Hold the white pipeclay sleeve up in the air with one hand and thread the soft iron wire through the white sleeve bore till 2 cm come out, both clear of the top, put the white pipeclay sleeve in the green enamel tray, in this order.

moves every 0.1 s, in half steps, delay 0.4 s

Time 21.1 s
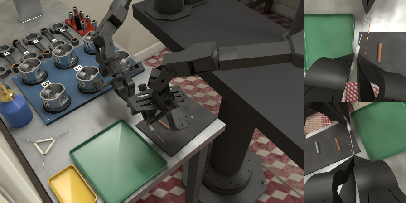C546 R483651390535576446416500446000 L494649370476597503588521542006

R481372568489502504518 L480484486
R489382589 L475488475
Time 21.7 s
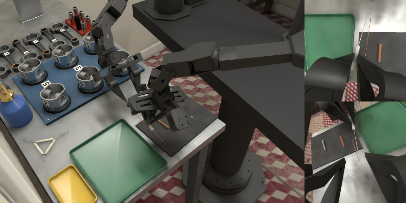C546 R483645396536577447416501445041 L494649370475597504588521542006

R505450541 L464490445
R500456525 L464496449499498507500
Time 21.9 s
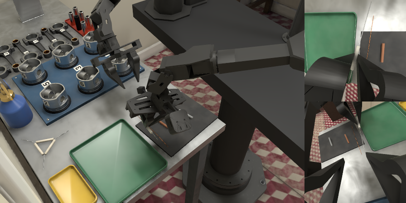C546 R482639404536576446416500445045 L493650368475597504588521542006

L467504454
R495462503 L470508464
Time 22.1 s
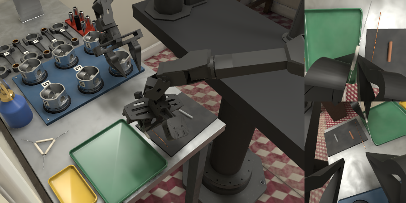C546 R484636411536576446416501445045 L491651365475597504588521542006

L474508474500500509500
L477502481
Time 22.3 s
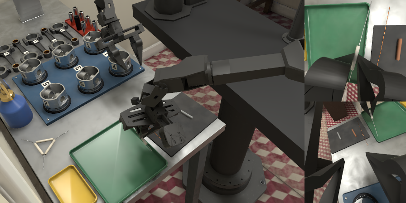C546 R485635415536576446416501445045 L489652361475597504588521542006

L481496488
L485490490
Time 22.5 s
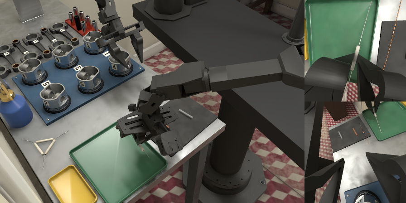C546 R485635417536576446416501445045 L488654357475597503588521543006

hold
hold
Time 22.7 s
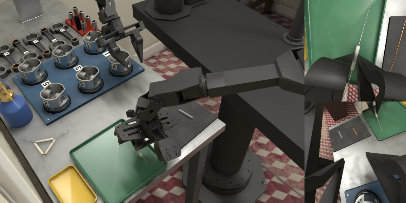C546 R485635417536576446416501446045 L487657355475597503588521543006

hold
L494496494499500503500
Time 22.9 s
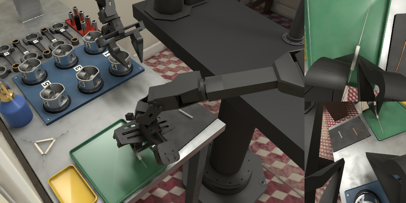C546 R485635417536576446416501446045 L486659354474596503588522543006

L497510495498500501500
L497516495
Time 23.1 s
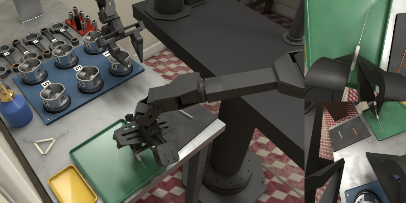C546 R485635417536576446416501446045 L485659354474596503588523543006

L498512497498502501510
L496502498499502503508
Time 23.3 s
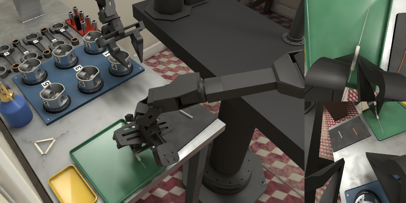C546 R485635417536576446416501446045 L485659354474596503588523543006

hold
hold
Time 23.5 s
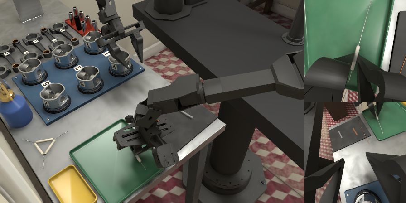C546 R485635417536576446416501446045 L486661354474597503588522542006

hold
hold
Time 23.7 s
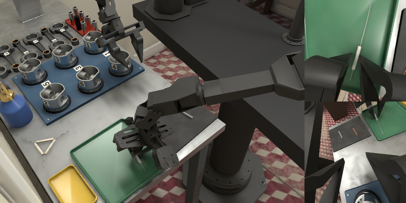C546 R485635417536576446416501446045 L485662353473596503588523542016

L499464498500500504504
L499428498499500507512
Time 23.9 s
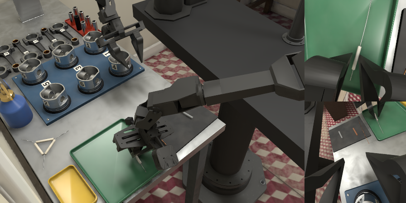C546 R485635417536576446416501446045 L485662353473596503588523542014

L511396496
L520368495500500509508
L536358495
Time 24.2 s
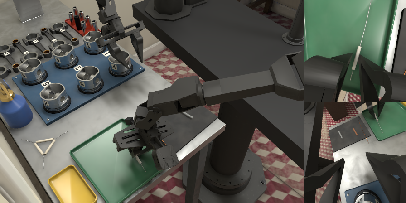C546 R485635417536576446416501446045 L485662353473596503588523542014

L550368495501500511508
L562378495500500509500
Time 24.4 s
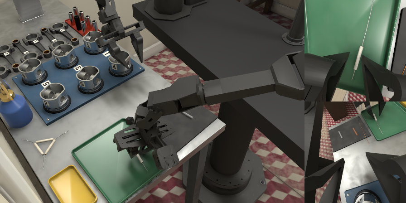C546 R485635417536576446416501446045 L486661353474597503588522542026

L565386493499500507504
L559398494
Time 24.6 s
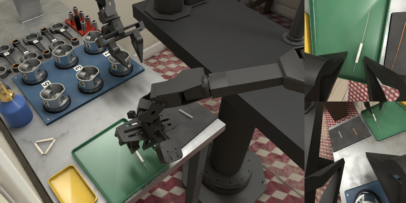C546 R485635417536576446416501446045 L488653353474597503588523542034

L547414494
L530434497
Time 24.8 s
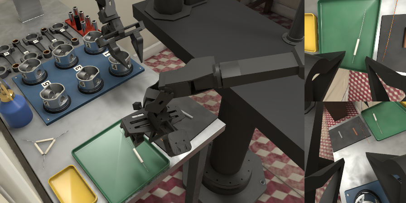C546 R485635417536576446416501446045 L493646353473596503588523542042

hold
hold
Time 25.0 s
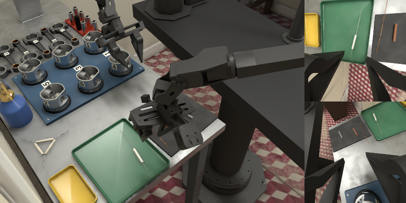C546 R485635417536576446416501446045 L498640352473596503588523542046

hold
L499464498
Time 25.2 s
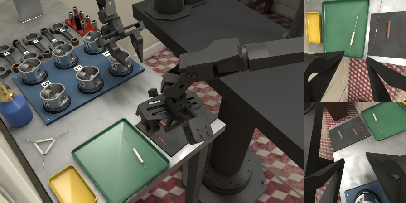C546 R485635417536576446416501446045 L502635352473596502588523542046

hold
hold
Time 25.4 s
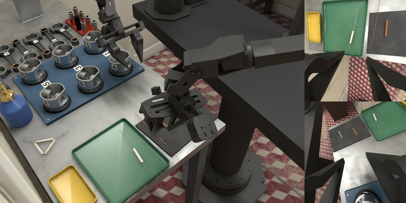C546 R485635417536576446416501446045 L503634352474596502588523542046

hold
hold
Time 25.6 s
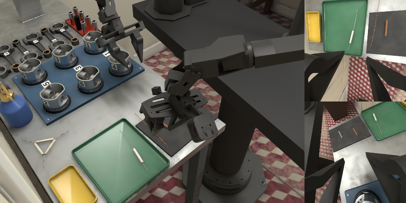C546 R485635417536576446416501446045 L503634352474596502588523542046

hold
hold
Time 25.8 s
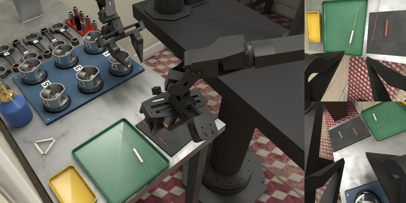C546 R485635417536576446416501446045 L503634352474596502588523542046

hold
hold
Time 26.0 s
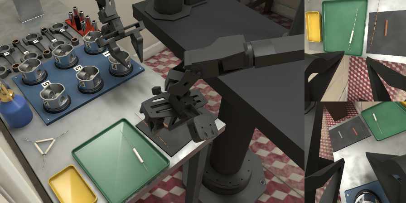C546 R485635417536576446416501446045 L503634352474596502588523542046

hold
hold
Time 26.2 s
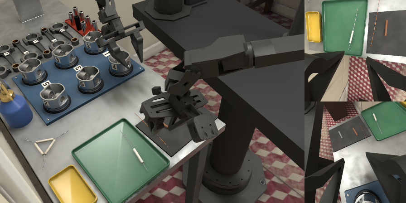C546 R485635417536576446416501446045 L503634352474596502588523542046

done
